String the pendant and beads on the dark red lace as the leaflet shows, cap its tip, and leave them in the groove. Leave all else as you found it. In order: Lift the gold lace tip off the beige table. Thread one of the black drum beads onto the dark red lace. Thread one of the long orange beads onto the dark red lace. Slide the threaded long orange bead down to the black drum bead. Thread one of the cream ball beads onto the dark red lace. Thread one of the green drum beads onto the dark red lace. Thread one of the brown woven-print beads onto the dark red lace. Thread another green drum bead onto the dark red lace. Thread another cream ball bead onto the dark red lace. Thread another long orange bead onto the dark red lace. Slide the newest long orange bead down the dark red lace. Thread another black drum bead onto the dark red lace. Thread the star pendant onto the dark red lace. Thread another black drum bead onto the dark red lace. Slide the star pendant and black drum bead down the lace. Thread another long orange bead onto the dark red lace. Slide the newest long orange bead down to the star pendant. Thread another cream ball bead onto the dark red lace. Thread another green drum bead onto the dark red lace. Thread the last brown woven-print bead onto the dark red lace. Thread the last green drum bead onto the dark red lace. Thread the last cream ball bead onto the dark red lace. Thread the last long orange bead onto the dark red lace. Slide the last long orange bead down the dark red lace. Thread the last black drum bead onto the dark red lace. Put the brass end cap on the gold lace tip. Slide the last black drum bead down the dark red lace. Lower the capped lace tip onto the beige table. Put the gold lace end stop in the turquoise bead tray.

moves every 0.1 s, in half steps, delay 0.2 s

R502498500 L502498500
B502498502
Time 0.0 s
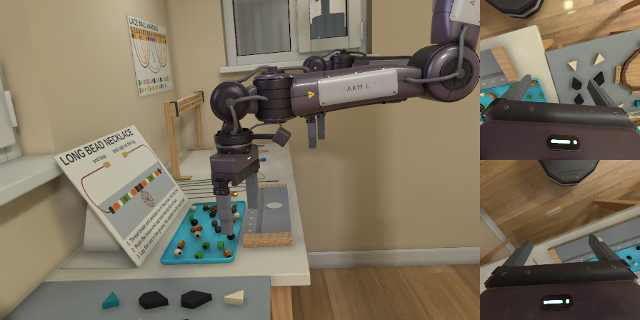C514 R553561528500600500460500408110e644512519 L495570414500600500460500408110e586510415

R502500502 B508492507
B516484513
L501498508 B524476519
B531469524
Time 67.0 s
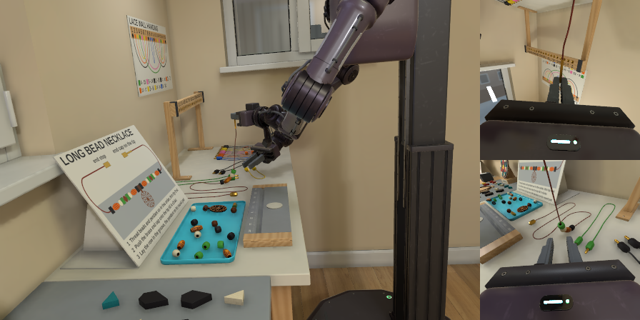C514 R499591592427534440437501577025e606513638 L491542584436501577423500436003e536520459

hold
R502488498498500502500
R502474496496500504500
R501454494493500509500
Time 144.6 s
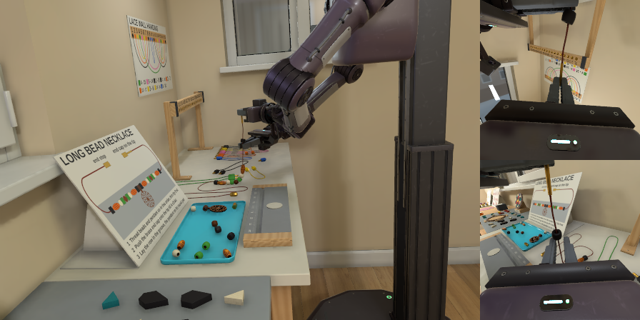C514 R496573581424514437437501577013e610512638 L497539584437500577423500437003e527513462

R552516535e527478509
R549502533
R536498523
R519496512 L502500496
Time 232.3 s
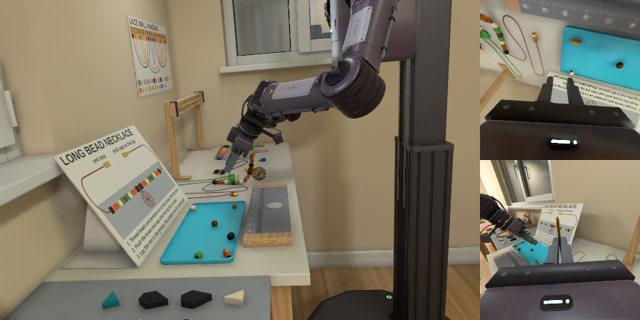C514 R504547580422500437437501578004e619501643 L484575520452584524491522403026e552515430

L478554418488476457500
L481546429488480461500
R504498498 L485536445491484469500
L490524459494488478500
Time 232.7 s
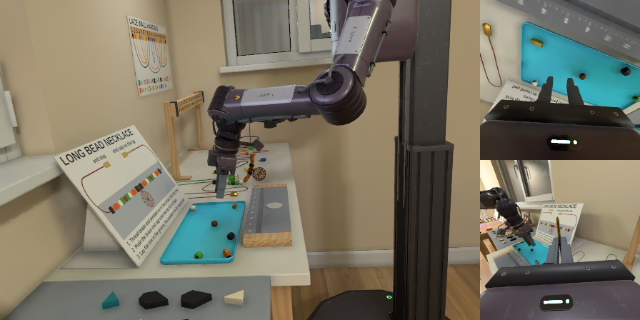C514 R504547580422500437437501578004e619501643 L478588500479597508516511402026e547519440

L493516471494490484500
L496512476497494488500
L499506488497498494500
hold
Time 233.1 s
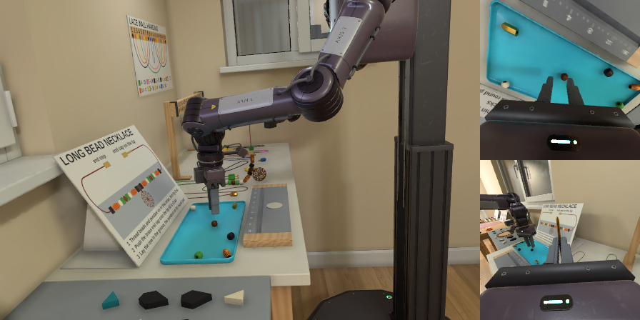C514 R504547580422500437437501578004e619501643 L475594490497600501528502404026e538517447

hold
hold
hold
hold
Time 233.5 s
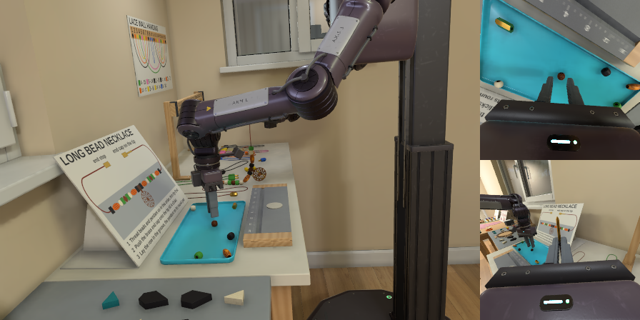C514 R504547580422500437437501578004e619501643 L475595489500600500528500404026e537517448

hold
hold
hold
L502508498500496500500
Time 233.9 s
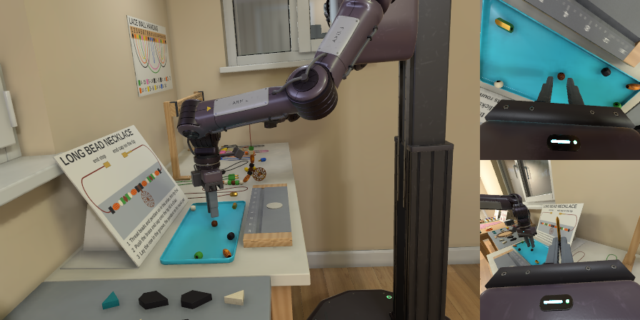C514 R504547580422500437437501578004e619501643 L475595489500600500528500404026e537517448

L502516498500494500500
L502526498
L502532498502498500500
L502528498
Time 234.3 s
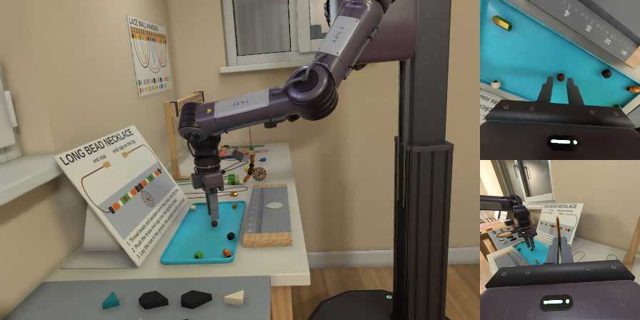C514 R504547580422500437437501578004e619501643 L475597488500600500531500405026e537517449

L502518500500500502500
L502508500
L502502500500500500483
hold
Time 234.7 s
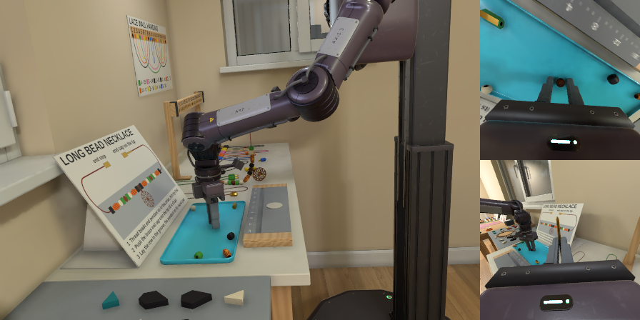C514 R504547580422500437437501578004e619501643 L475604488500600501532500405026e538518449

hold
hold
hold
hold
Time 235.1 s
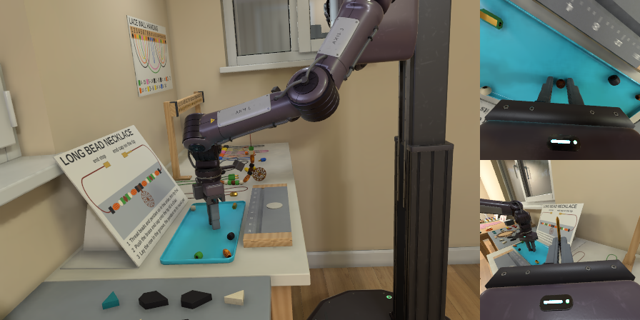C514 R504547580422500437437501578004e619501643 L475604488500600500532500405026e538518450

L500498498
L502488498
L502474500500500502500
L507456513503504508500
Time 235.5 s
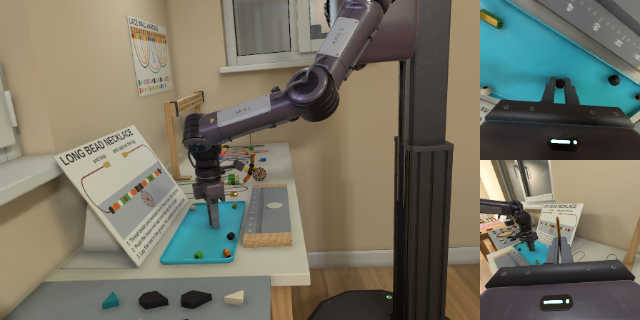C514 R504547580422500437437501578004e619501643 L475604488500600500532500405016e538518450

L513442529506508516500
L519440550506514525500
L525442570509522535500
L530438585512526543500
